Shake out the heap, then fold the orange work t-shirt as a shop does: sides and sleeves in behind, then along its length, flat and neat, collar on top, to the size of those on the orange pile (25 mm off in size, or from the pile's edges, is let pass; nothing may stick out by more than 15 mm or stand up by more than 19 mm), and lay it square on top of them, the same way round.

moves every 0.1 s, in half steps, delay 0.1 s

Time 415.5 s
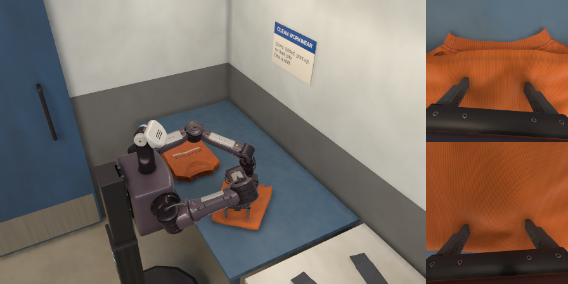C536 R529859578499600500600501499098e529752514 L543859626501600502593500464098e473768641

R522504490500468500500 L463506501496468501500e480500528
R519508493499474498500 L471508499498474501500e486496518
R509506496499486498500 L482504501500486500500e495498505
L492506500
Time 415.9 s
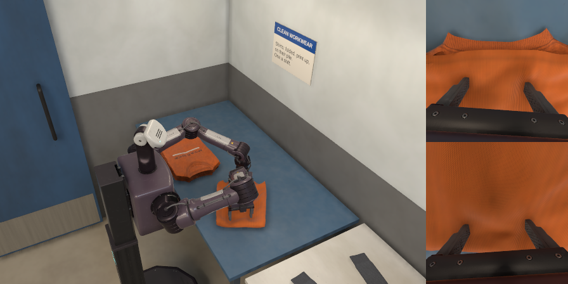C536 R533860577499600500598501520098e529751513 L536860627500600500599500485098e469767647

hold
hold
R501506496
R505504495499492498500 L489506499500494500500
R517504494499480498500 L477506498500480500500
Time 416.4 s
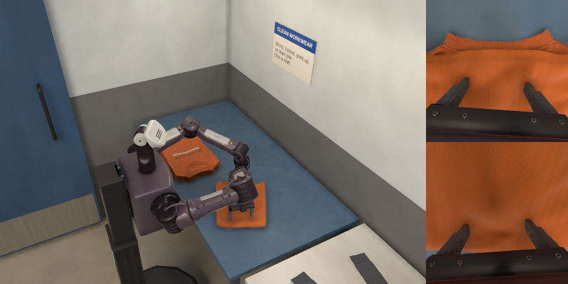C536 R533860577499600500598501522098e529751513 L536860627500600500599500487098e468766647

R523504494499470498500e504510499 L466504496500470500500
R524502498499466498500e504516501 L462504496498468501500e483498521
R525504500499466498500 L461506494498466501500e484492517
R523504500499466498500 L461506492500466500500e484496517
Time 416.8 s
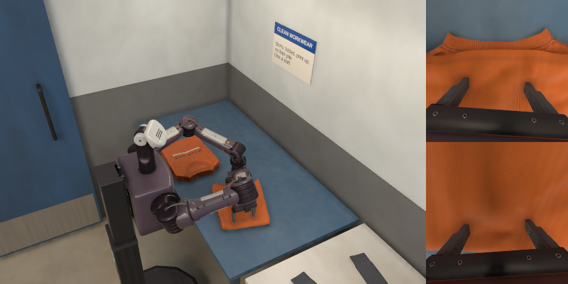C536 R537859576500600500593500538098e529752512 L531860626500600500600500503098e465766651

R524502504499466498500e503512510 L462504489500466500500e485494514
R522504507500466500500e504520509 L463504487500466500500e487494512
R520504507500466500500 L463506487500466500500e485502514
R521502509499466498500 L463506485500466500500
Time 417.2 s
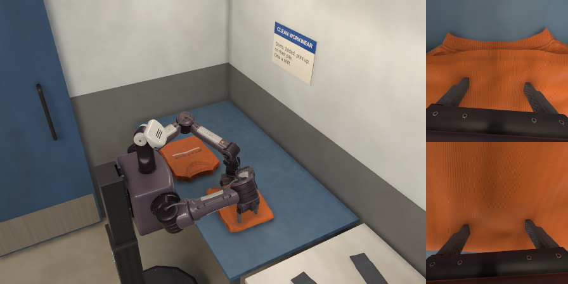C536 R542859578500600500580500560099e529753514 L523860624500600500596500528098e461764655

R520504511499466498500e500514516 L464506482501466502500
R518504512500466500500e502518514 L466504482501466502500e495496503
R518504514502466499500 L467506478500466500500e496488501
R516504514501466498500 L469504477500466500500
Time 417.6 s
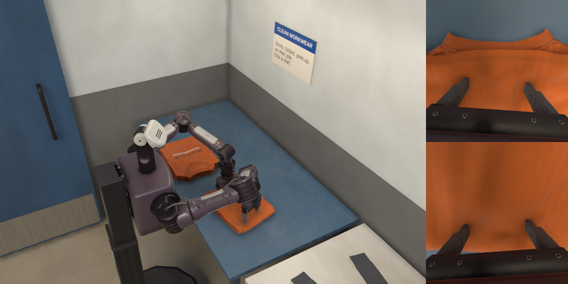C536 R547859580500600499560501580098e529754517 L516860620500600500584500554098e458764657

R515502517499466498500e498516523 L469504477500466500500
R516504521500466500500e500524523 L473506476500466500500
R516504523500466500500e495514528 L479504476501468502500
R516504521500468500500e492510531 L481504476501468502500e510494491
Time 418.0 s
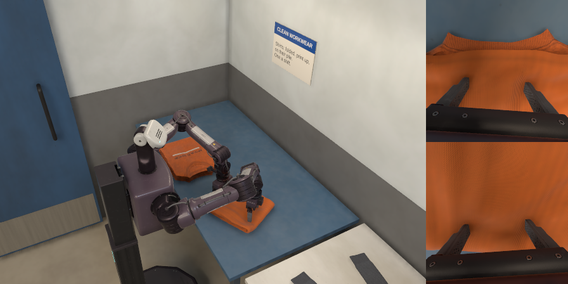C536 R550859585500600499538501593098e528756521 L510860615501600500567500574098e457764659

R512504522502468499500e493516529 L481506474500468500500e512488489
R510504524502468499500e494518526 L483504473500468500500
R510504524500468500500 L485504473500468500500
R508504525500468500500 L489506474500470500500
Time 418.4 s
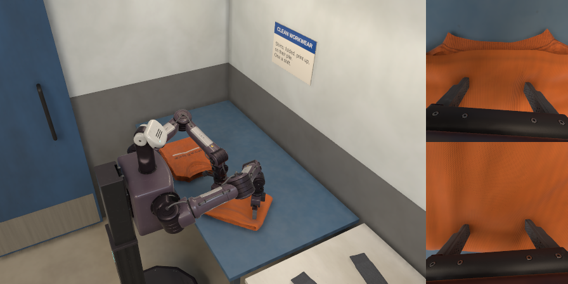C536 R553859589500600500518500598098e527757527 L507860611500600500550500586098e458762657

R507504525502468499500e491520529 L489504474501470502500
R504504524502470499500e493522527 L491504473501470502500e516494483
R504504522500470500500e489518530 L493504473500470500500e517488479
R502504522499470498500e487520530 L493504473500472500500e516498483
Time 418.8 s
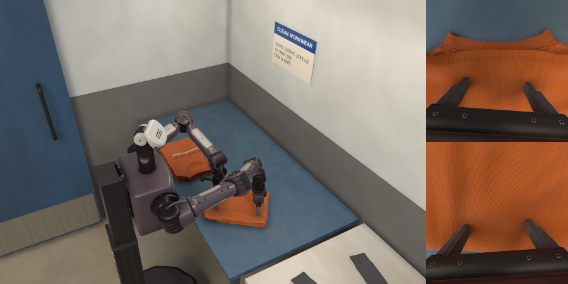C536 R555859595500600500492500600098e524760533 L505860605500600499526501596098e460763656

R500504523502472499500e489520528 L495504474500472500500
R498504523502474499500 L498504476500472500500
R498504523500474500500 L498504476501474502500
R497504521500472500500e485520529 L498504476501476502500
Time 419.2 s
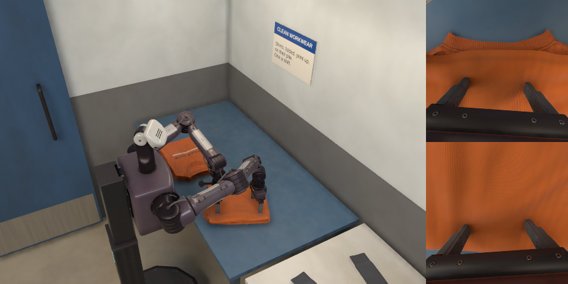C536 R555859600500600500471501596098e522762538 L505860599500600499505501600098e463762653

R495504520502474499500e489522521 L500504477500476500500
R494504518500476500500e488522524 L503504479500476500500
R494504518500476500500e482518527 L503504479500476500500
R492504519500478500500e486520524 L501504479500478500500
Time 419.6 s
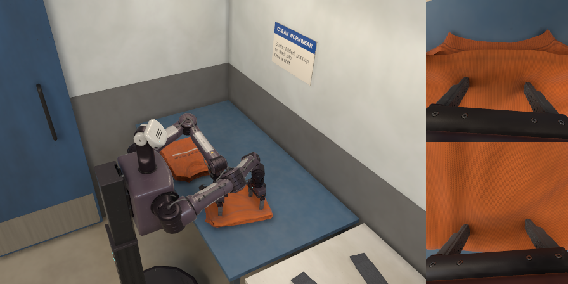C536 R555859605501600499454501589098e519765543 L506860595500600499487501599098e465764650

R490504517500478500500e487516522 L501504481501478502500
R491504515501480502500 L504504483501480502500
R491504513501480502500 L504504483500482500500
R491504513500482500500 L504504484500484500500e507536496
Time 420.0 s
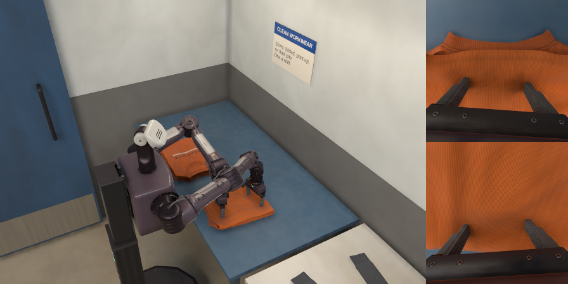C536 R554859609500600499440501580098e516766547 L507860591500600499472500596098e468766648

R492504510502486499500 L503504487500488500500e504548501
R493504506502492499500
hold
L498504499502498499500
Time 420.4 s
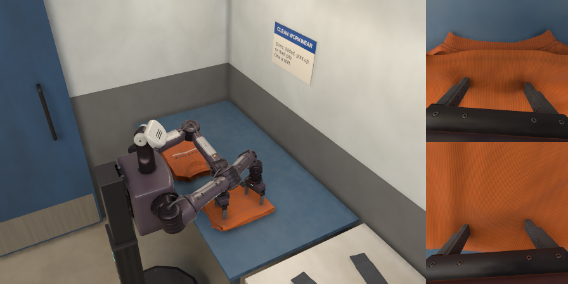C536 R553859611501600500433501574098e515766549 L508860589500600499464501593098e469772648

hold
hold
L498504499501500502500
hold
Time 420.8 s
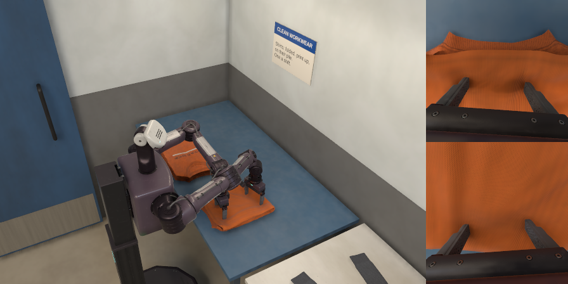C536 R553859611501600500433501574098e515766549 L508860589501600500463500593098e469771648

B499500500
B497500500
L498504499 B496500500
B495500500
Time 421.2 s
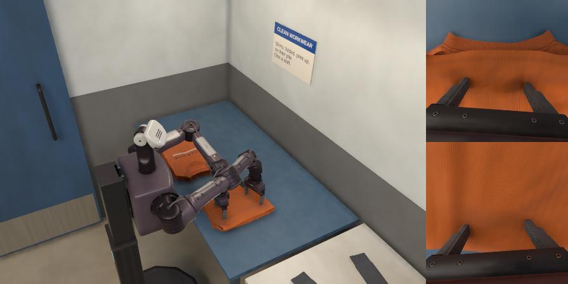C536 R552859611501600500433501574098e514766548 L507860589500600500463500593098e468771647

B494500500
R495504495 B493500500
B492500500
B491500500
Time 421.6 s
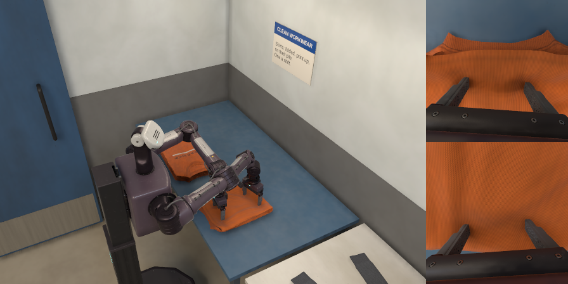C536 R550859610501600500433501574098e512766547 L505860588500600500463500593098e466771646

B491500500
B490500500
B490500500
B490500500
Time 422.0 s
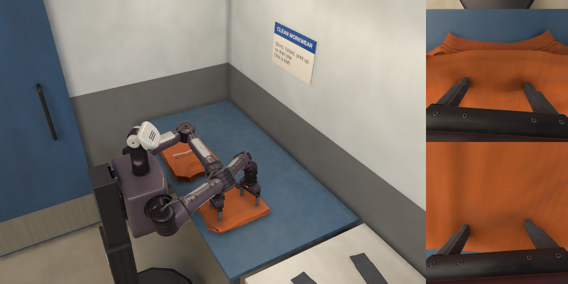C536 R546859608501600500433501574098e509766545 L501860586500600500463500593098e462771644

B490500500
B490500500
B490500500
B491500500
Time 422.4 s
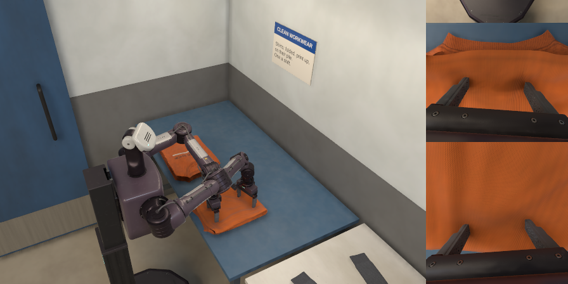C536 R542859606501600500433501574098e505766543 L497860584501600500463500593098e458771642

B492500500
B492500500
B493500500
B494500500
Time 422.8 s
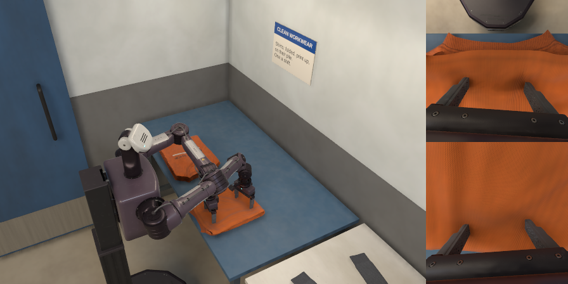C536 R539859605501600500433501574098e501766542 L494860582500600500463500593098e455771641

B495500500
B497500500
B498500500
hold
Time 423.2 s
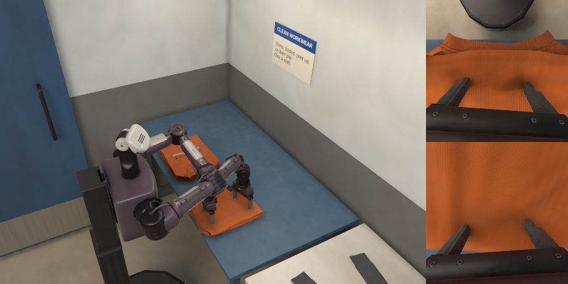C536 R537859604501600500433501574098e499766541 L492860581501600500463500593098e453771640

hold
B498500500
B496500499
B494500499
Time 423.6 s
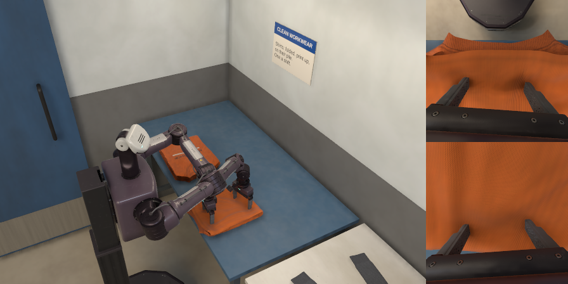C536 R537859604501600500433501574098e499766541 L492860581500600500463500593098e452771640

B492500500
B491500501
B491500500
B491500500
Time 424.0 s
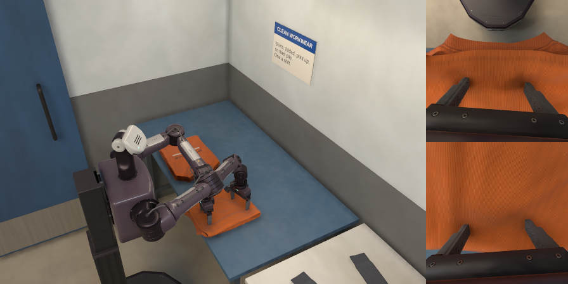C536 R533859602501600500433501574098e496766539 L488860579501600500463500593098e449771638

B490500500
B490500500
B491500500
B492500500
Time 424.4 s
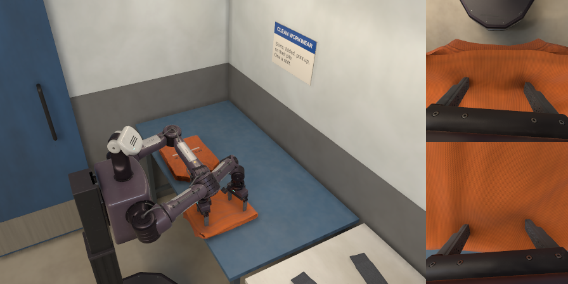C536 R529859600501600500433501574098e492766537 L484860577501600500463500593098e446771636

B493500500
B495500500
B496500500
hold
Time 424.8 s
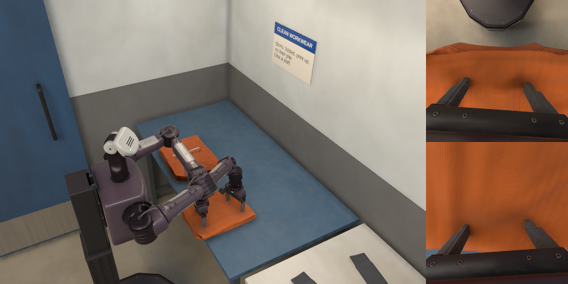C536 R527859599501600500433501574098e489766536 L482860576501600500463500593098e443771635

hold
hold
R499498498500500500500 L499500498500500500500
hold
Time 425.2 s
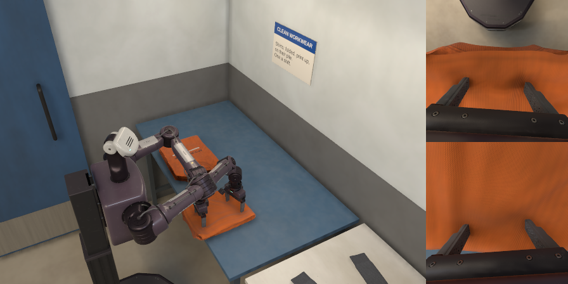C536 R526859599501600500433501574098e488766536 L481860576500600500463501593098e442771635

hold
R497502497
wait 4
R497500497 L498500499
R495500495 Le500514500
Re502514501 L495500497
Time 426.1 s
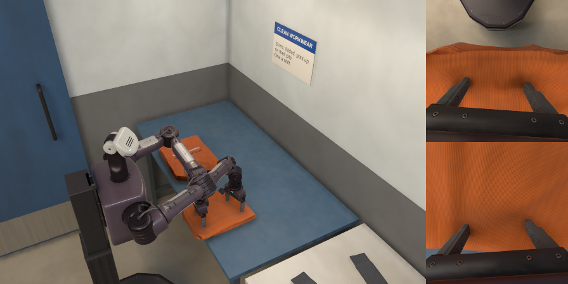C536 R527859599501600500433501574098e488766536 L481859576501600500463501593098e442771635

R493500496 L493502496e501514502
R490500494 L491500496e501520502
R490500492 L491500496e497526503
R490500494 L491500496e497520503
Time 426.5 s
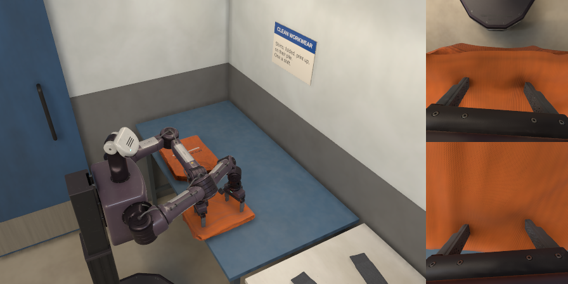C536 R526859598501600500433501574098e489767535 L481859576501600500463501593098e442775635

R492500494 L493500498e501512498
L493502498
R495500495
hold
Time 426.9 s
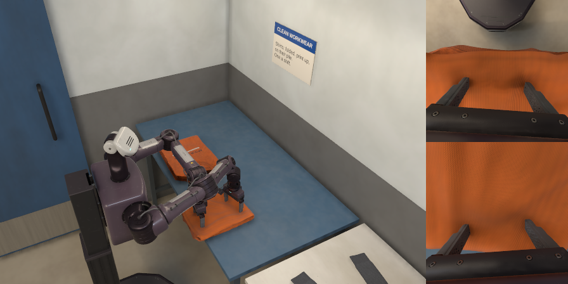C536 R525859598501600500433501574098e490766534 L480859575501600500463501593098e441778636

L498500499
hold
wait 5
R497486497 L496486499500504500500
R497472497e497500503 L496472499500506500500e502470499
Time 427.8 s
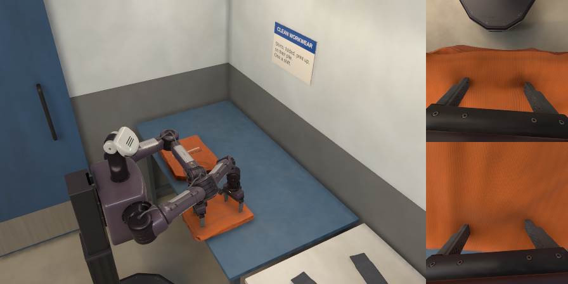C536 R524859598501600500433501574098e490766533 L479859575501600499463501593098e441778636

R497454497e498480499 L498454499502510501500e503442495
R496442493500502500500 L498440501502514501500e499428496
R496444486500510500500 L495446503500516500500e490430501
R496460478500520500500 L492460508500518500500e485444506
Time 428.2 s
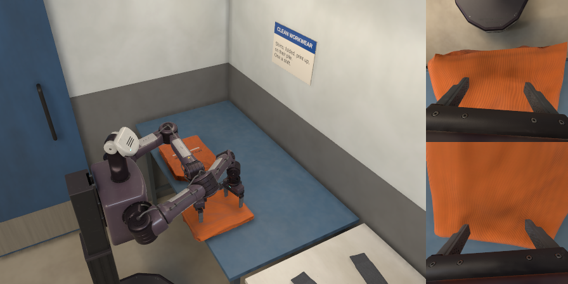C536 R524848597501600500434501575099e491760532 L479848576500600500472500596098e441767635

R498476469500528500500 L491476515499520498500e483456506
R497486466501532502500 L492486517499522498500e480460509
R497488464501534502500 L490488517499522498500e479462507
R496488462500536500497e514486467 L489488515499520498497e479464507
